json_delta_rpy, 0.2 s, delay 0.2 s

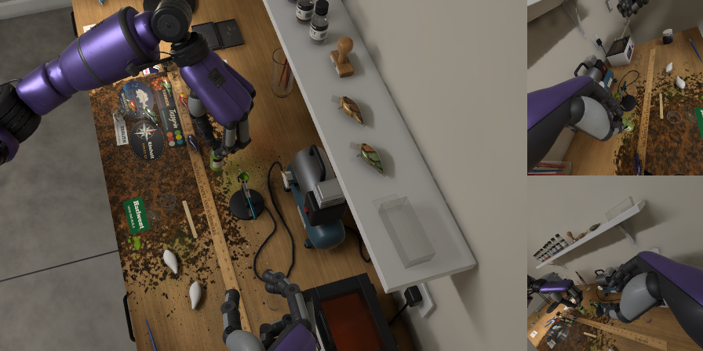R 648 217 290, -7 91 -42, 100 8 1, 50, tips 26 43 218, 42 120 220, 11 121 220, -17 71 116, -37 68 105. L 682 673 134, -9 -4 -100, -62 79 2, 12, tips 25 -63 217, 41 -102 219, 11 -101 219, -17 -75 98, -39 -74 88. Camera 544 -145 1366, 16 48 -86, 96 -29 1

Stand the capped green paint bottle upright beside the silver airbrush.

{"left": {"grip": 0.00, "thumb": {"thumb_x": -0.1, "thumb_y": 1.9, "thumb_z": 1.0}, "middle": {"middle_x": 0.1, "middle_y": -1.0, "middle_z": 0.5}}}
